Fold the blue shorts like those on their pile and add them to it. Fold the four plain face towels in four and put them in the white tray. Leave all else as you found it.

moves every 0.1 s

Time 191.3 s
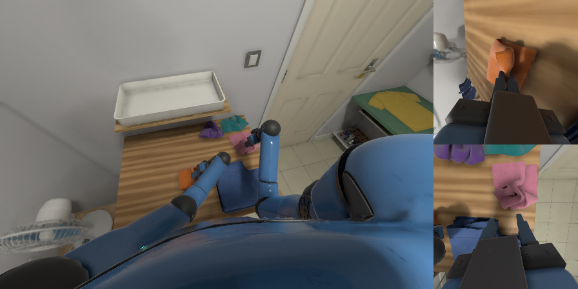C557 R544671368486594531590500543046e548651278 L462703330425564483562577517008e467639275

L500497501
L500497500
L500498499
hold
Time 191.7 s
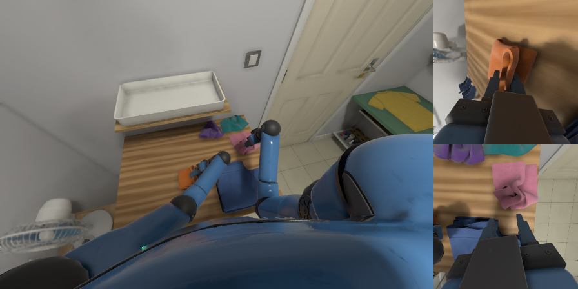C557 R544671368486594531590500543046e548651278 L462702330425564483562576518028e467639275

L501498500
L503497501
L505495501
L507494501
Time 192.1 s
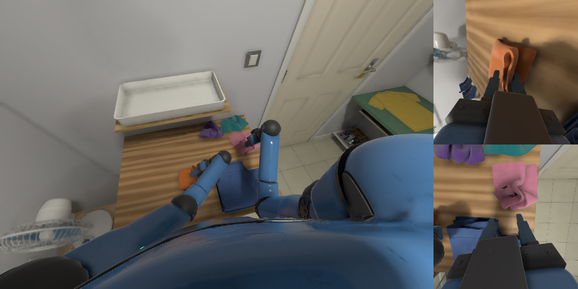C557 R544671368486594531590500543046e548651278 L463701330425564483562577517028e468638275

L508493501500500500503
L509493501
L507493502
L505493503501501499507
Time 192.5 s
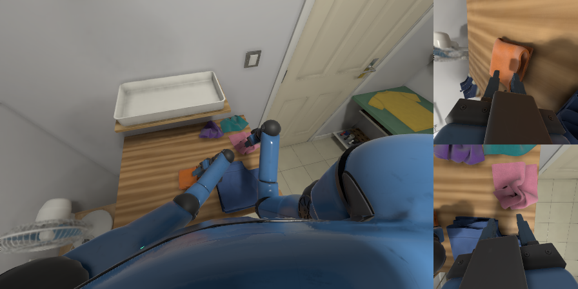C557 R544671368486594531590500543046e548651278 L466698331425564483562577517028e470637276

L504493503504502495500
L503492502506503491504
L502492501508504488500
L502493501509504486504
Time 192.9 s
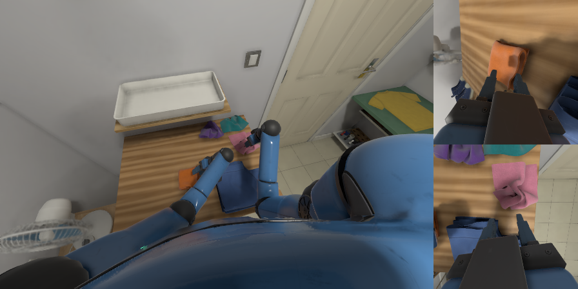C557 R544671368486594531590500543046e548651278 L468695332433574492572566521039e465642269

L503494502510504486500
L503495503510504487503
L502498503508504486500
L501500502505503485503
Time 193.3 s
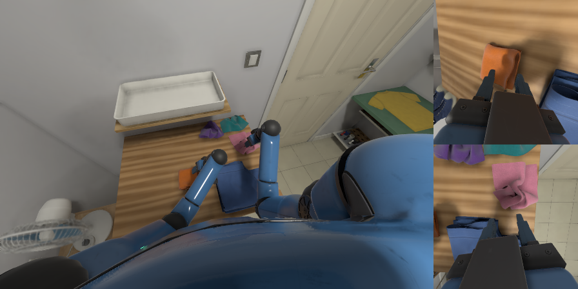C557 R544671368486594531590500543046e548651278 L469693333451587507586546524046e458647260

L498501500503502484500
L494502498501501484503
L488502497499501483500
L484502497499501483503
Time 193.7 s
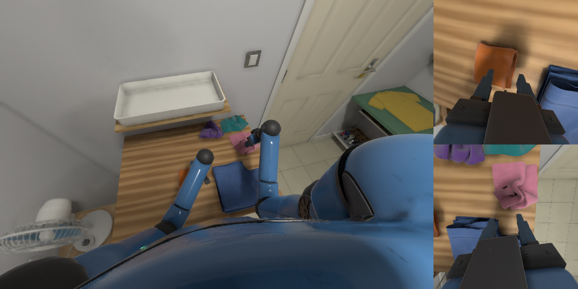C557 R544671368486594531590500543046e548651278 L467693333475596510595523523052e451650254

L479502495500500483500
L476502494500500483500
L474502494500501484500
L474502494500501485504
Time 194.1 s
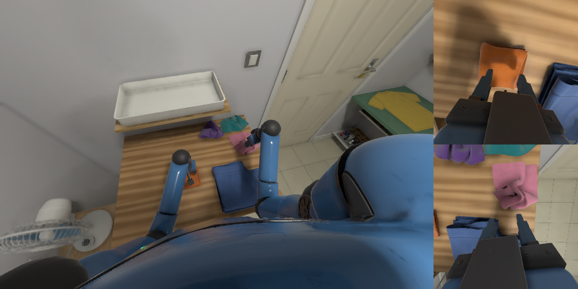C557 R545671368486594531590500543046e548651278 L456694330500599510598497522055e445652247

L476502494499501488500
L480502495499500490500
L484502496500500492500
L488502497500500495500
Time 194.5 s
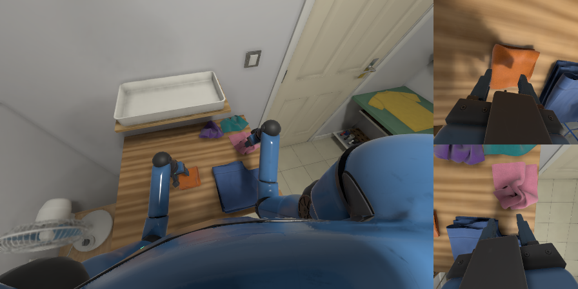C557 R545671368486594531590500543046e548651278 L447695328517598510596481521059e442652244

L494501499500500498500
hold
hold
hold
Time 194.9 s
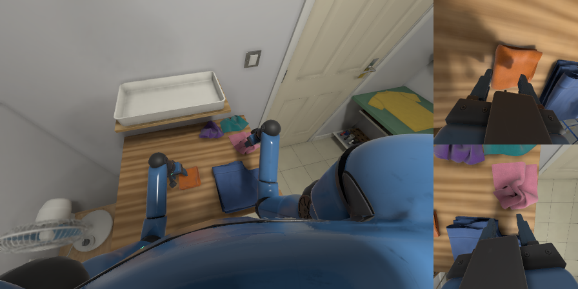C557 R544671368486594531590500543046e548651278 L446696328519598510596479521059e442652244

hold
L500503500499500500500
L500507500
L500510500499500499500
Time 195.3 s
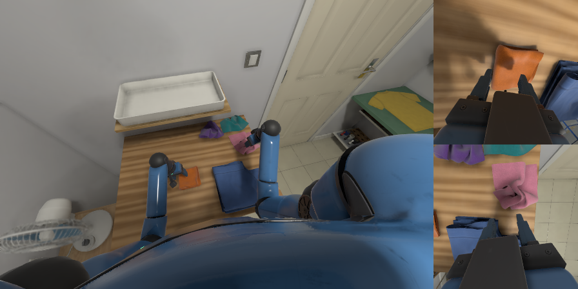C557 R544671368486594531590500543046e548651278 L446697328519598509596479521059e442652244

L500512500499500499500
L500513500499501499500
L500514500498501499500
L500514500
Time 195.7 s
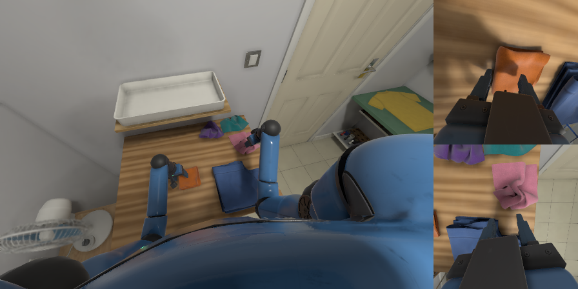C557 R544671368486594531590500543046e548651278 L446703328521598507595478521059e442652245

L500513500499500499500
L500511500499500499500
L500507500
L500504500
